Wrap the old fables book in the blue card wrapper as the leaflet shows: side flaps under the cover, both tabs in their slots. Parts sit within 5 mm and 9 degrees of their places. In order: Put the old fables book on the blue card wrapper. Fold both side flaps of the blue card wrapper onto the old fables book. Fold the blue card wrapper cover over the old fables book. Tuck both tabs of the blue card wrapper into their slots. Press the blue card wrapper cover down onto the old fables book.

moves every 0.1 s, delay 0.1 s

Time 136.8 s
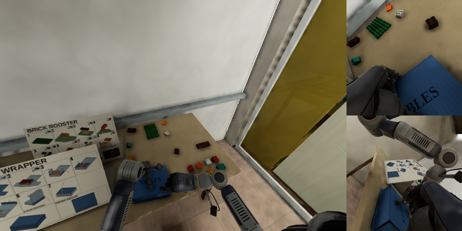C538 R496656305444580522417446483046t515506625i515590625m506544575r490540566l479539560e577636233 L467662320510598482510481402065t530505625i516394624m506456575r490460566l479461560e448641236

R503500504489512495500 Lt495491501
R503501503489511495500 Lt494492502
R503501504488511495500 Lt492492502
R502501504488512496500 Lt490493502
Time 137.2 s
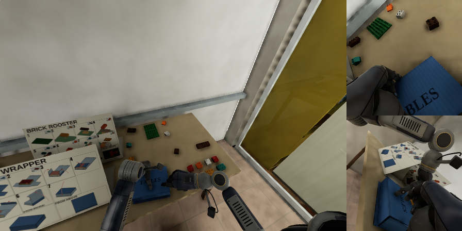C538 R498656306454587516413452508049t515503625i515590625m506544575r490540566l479539560e577635232 L467662320510598482510481402066t528507624i515395624m506456575r490460566l479461560e448641235

R501501504488512496500 Lt488494501
R501502504488511497500 Lt487494501i501499500
R501502504488511498500 Lt485495501
R500501504487512499500 Lt483496500
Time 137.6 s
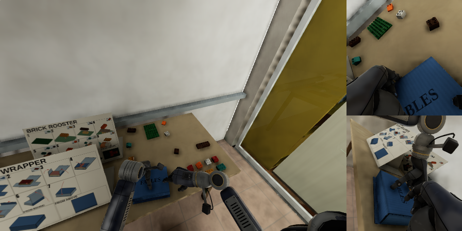C538 R499657308459591508414459529049t515503625i515590625m506544575r490540566l479539560e576636232 L467662320510598482511481402067t525508624i515395624m506456575r490460566l479461560e448641235

R500501504487512500500 Lt481496500
R500502505488512500500e495501502 Lt480497499
R499503505488511500500e495502502 Lt488494500
R499503505487511501500
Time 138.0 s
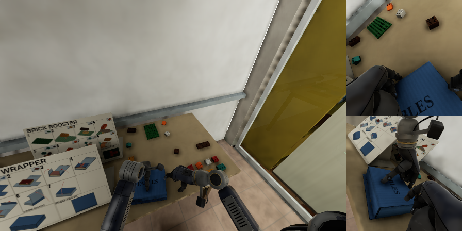C538 R499658310460591496422468554049t515503625i515590625m506544575r490540566l479539560e572637233 L467663320510598482511481402072t511512623i515395624m506456575r490460566l479461560e447641235

R500503505487512502500 Lt494493501
R500503505488512503500 Lt495493501
R499503504488511504500 Lt496493502
R499503504489511504500 Lt497493502
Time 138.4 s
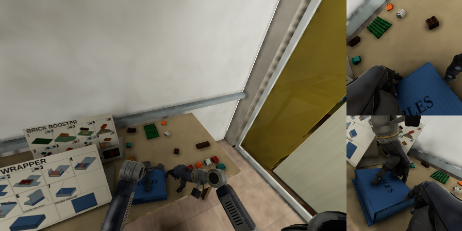C538 R499660312454587486435477572049t515503625i515590625m506544575r490540566l479539560e569638232 L467663320509598482511481402072t511513622i515395624m506456575r490460566l479461560e447641235

R499504504489512505500
R498504504489512506500 Lt498493502
R498504504489511506500
R498504504489511507500 Lt499493502
